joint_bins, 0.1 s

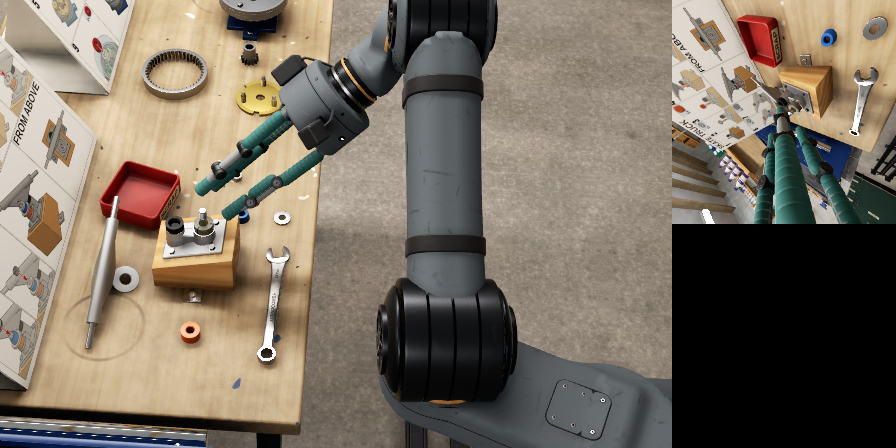R joints 22 64 53 90 28 84 -83, 444 -387 139, 73 31 -61, -52 -33 -79, 38. Torso joints 821. Camera 317 417 1076, -1 -63 -77, -100 -4 5

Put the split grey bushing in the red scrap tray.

128 128 129 128 128 128 131 76 128
